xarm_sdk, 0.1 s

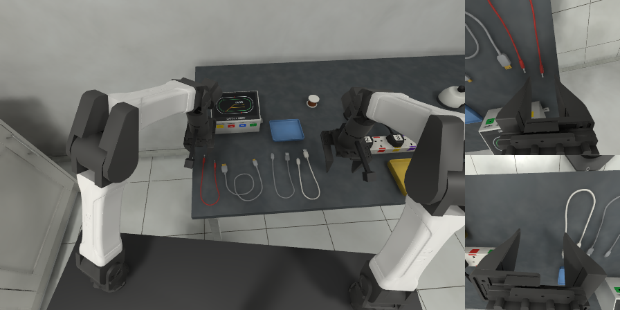R 397 -300 81, 3 -5 -100, -3 100 -5, 75. L 425 141 70, 13 4 -99, -3 100 4, 40. Camera 24 6 693, 55 4 -84, 8 -100 0
right.set_servo_cartesian([397.4, -299.9, 80.6, -177.0, 1.4, -178.3])
right.set_gripper_position(850)
left.set_servo_cartesian([425.1, 141.0, 70.5, 177.8, 7.6, -178.5])
left.set_gripper_position(453)

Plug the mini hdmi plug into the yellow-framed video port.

left.set_servo_cartesian([437.5, 93.9, 69.8, 177.5, 11.4, -175.7])
